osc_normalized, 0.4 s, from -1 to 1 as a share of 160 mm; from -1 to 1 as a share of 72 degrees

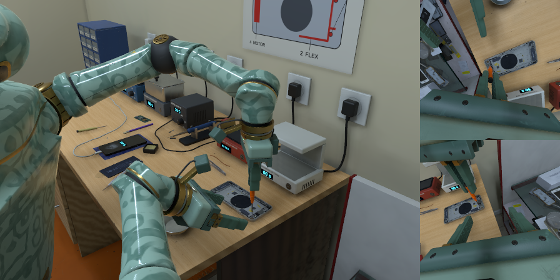R 555 43 82, 73 38 -56, 46 -89 1, 80. L 617 121 96, 0 0 -100, -5 100 0, 10. Base. Camera 520 -506 529, 0 89 -46, 100 -1 -2

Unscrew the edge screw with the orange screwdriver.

[0.000, 0.000, 0.000, 0.000, 0.000, 0.000, -0.46, -0.002, 0.001, -0.019, 0.000, 0.001, 0.386, 1.00, 0.000, 0.000, 0.000]
